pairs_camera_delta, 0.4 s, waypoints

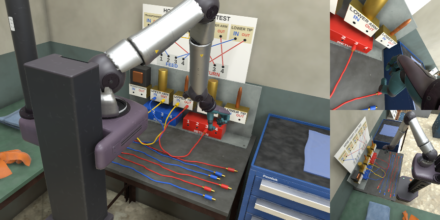R 228 83 1255, 12 92 37, 77 -32 56, 14, tips 17 26 106, 17 68 108, 6 43 74, -10 40 66, -22 39 60. Base. Camera 802, 5 -88 -47

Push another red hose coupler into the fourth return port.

position x=+55 y=+56 z=-66 rotation rx=-11.3 ry=-20.0 rz=-22.1 grip=+1 thumb thumb_x=+0 thumb_y=+0 thumb_z=+1 index index_x=+0 index_y=+0 index_z=+0 middle middle_x=+0 middle_y=+0 middle_z=+0 ring ring_x=+0 ring_y=+0 ring_z=-1 little little_x=+1 little_y=+0 little_z=+0 | base forward=+0 left=+0 turn_left=+0.0
